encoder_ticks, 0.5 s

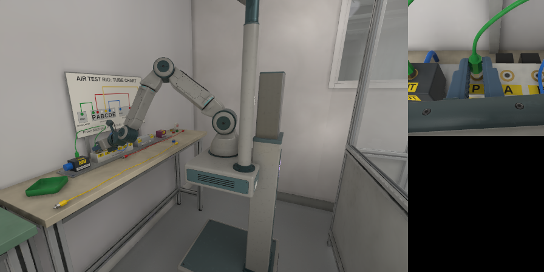R joints -12 46 26 114 34 -55 149, 653 273 81, 91 12 -39, 13 -99 0, 15. Torso joints 468. Base. Camera -229 847 376, 42 -87 -25, -90 -43 -1
1914,2570,2340,3340,2438,1424,3743,15,468,0,0,2048

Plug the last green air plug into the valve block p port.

1913,2599,2337,3329,2425,1416,3752,0,467,0,0,2048
